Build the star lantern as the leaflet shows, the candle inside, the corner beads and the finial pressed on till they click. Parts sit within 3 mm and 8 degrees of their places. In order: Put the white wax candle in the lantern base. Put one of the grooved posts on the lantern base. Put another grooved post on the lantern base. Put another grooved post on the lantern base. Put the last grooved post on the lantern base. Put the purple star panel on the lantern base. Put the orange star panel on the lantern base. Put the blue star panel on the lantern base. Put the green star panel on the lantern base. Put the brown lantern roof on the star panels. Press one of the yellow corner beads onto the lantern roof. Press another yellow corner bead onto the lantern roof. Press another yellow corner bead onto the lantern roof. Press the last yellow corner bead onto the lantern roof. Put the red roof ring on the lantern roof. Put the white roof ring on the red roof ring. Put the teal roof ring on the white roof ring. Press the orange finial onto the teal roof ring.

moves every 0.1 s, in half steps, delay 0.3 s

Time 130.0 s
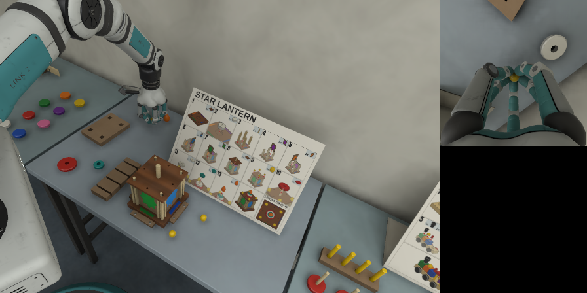C544 R459676461500600501577500564014t500485646i516495646m510513647r492512647l487496646e439550383

R493452381498510500500t500508496i492503496m493491494r506491494
R497454379498510500500t500509495i491503495m492490493r507490493l511503494
R499454377498510502500
R499454379498510502500m493490493
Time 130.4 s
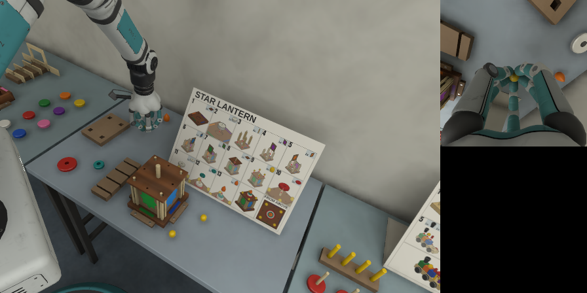C544 R458665436500600501580499560014t500485646i516495646m509513646r492512647l487495646e439527372

R501454379498510500500
R501456379498510500500
R503458378498510500500
R507462380498508500500
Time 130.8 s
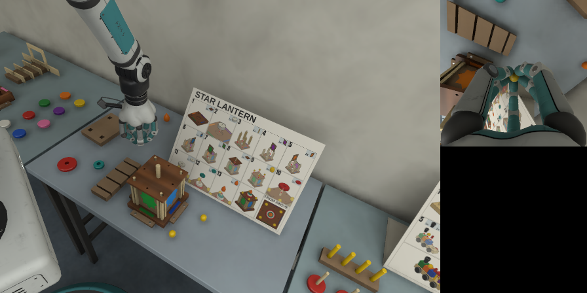C544 R458655410500600501585500553013t500485646i516495646m509512646r492511646l487495646e438510357

R512472393
R514484409498502502500
R513500435
R508510461
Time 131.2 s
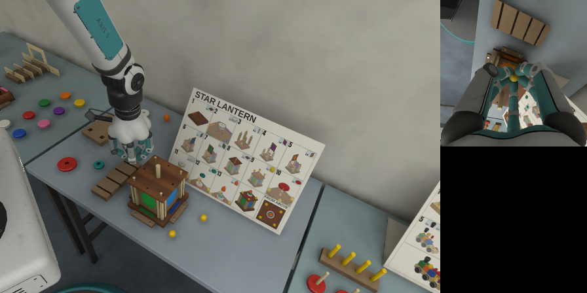C544 R460646384500600501588500548013t500485646i516495646m509512646r492511646l487495646e436497339

R504508482t500508496i493502496m494492495r505492495l509503495
Rt500507497i495501497m496493496r504493496l507503496
R500500498
hold
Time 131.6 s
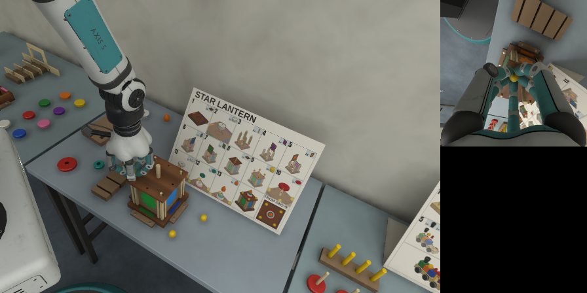C544 R462647372499600500588501547013t500485646i516495646m509512646r492511646l487495646e437494332

Ri494502497m495493496
hold
R500500498
R500504498
R500508498
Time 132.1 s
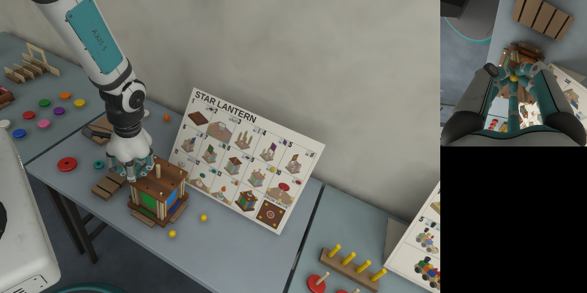C544 R462647372499600500588501547014t500485647i516495646m510512646r492511646l487495646e437494332

R500508498
R500508498
R500508496
R500508496
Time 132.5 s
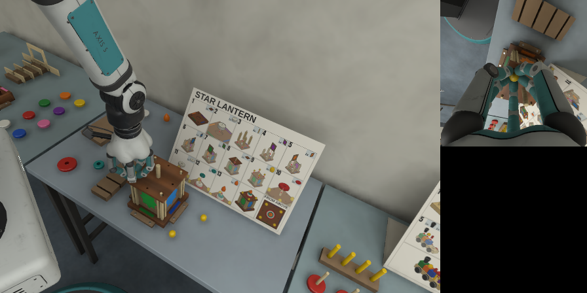C544 R462648372499600500588501547014t500485647i516495646m510512646r492511646l487495646e438495333

R500508498
R500506498
hold
Rt500508496l507502496
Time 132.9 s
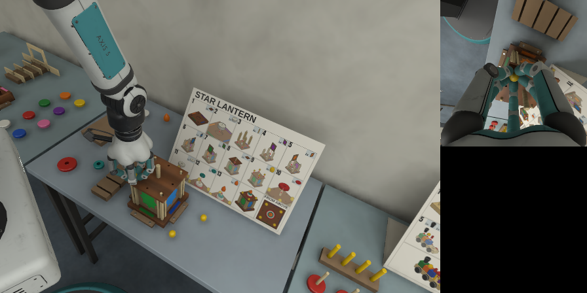C544 R462650372499600500588501547014t500485647i516495646m510512646r492511646l487495646e439496335

hold
hold
R500502498t500511494i490504495m492489492r507489493l512503493
R500504498t500515491i485505491m489485488r510485489l517505489
R498508498m489484488
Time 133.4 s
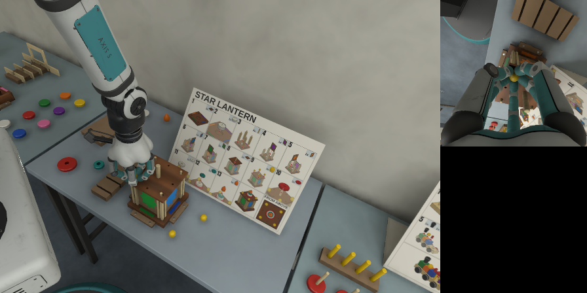C544 R462651372499600500588501547014t500485647i516495646m510513646r492512646l487495646e440496336

R498512496t500517490i483506490m488483487r511483487l519505488
R500516496t500518488i481507488m487481485r513481485l521506485
R500518496t500520487i479507486m485479483r514479483l523507483
R500522498t500519489i477507485r515479483l524508483
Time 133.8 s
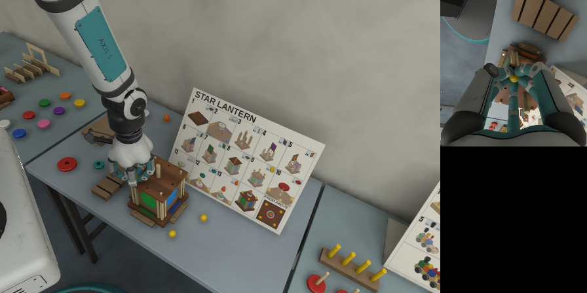C544 R462652372499600500588501547012t500486646i515495645m509512646r492511646l488496646e440497336

R500524498t500518489
R500524496
hold
R500516496
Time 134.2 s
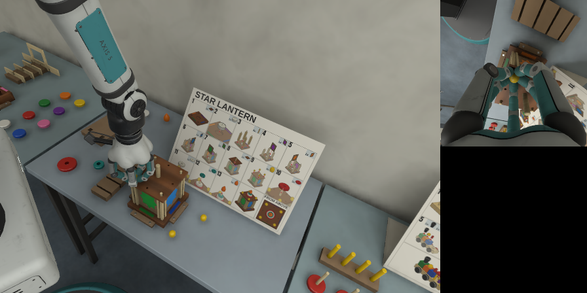C544 R462653372499600500588501547012t500487646i515496645m509512645r492511645l488496645e440497337

R500506496
R500500496
R500494496
R500490496
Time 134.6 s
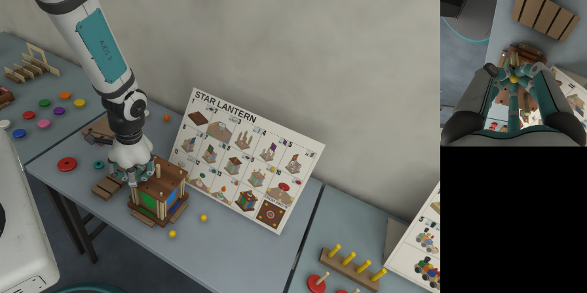C544 R462653372499600500588501547011t500487646i515496645m509512645r493511645l488496645e440497337

R498488498t500514492i484506490m489486490r510485489l518506488
R498492498m490486490l517506489
hold
Ri484505490
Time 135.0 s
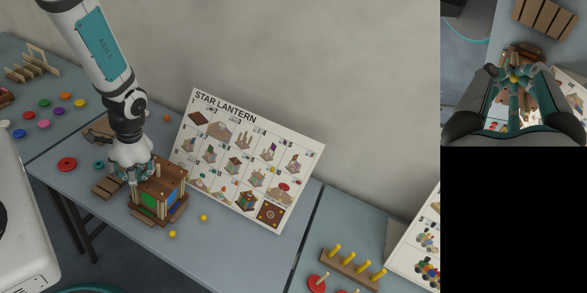C544 R462651372499600500588501547012t500486646i515495645m509512645r493511646l488496646e440497336

hold
hold
hold
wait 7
Rr509484489l518506488
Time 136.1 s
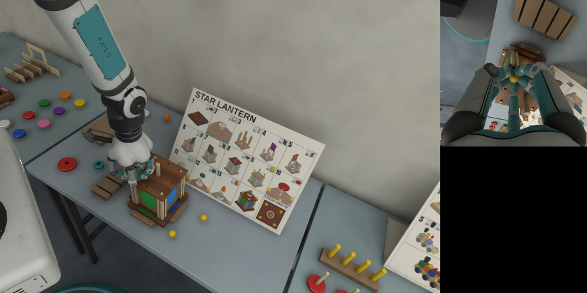C544 R462651372499600500588501547012t500486646i515495645m509512645r493511646l487496646e439496335

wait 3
R500500496
R500502496
R500504498
Rt500511494i488504493m492489493r507487492l514505492
